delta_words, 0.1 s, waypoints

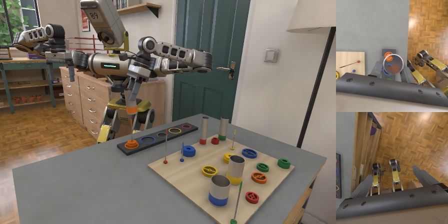R -507 163 923, 0 100 0, -95 0 30, 110. L -143 192 741, -30 94 -17, -50 0 87, 41. Base. Camera 427, 1 32 95, 100 -4 0

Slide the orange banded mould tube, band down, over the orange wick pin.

R right 0 L right 3 up 2 away 3 tipnear 1 tipleft 3 close 10 B500500500
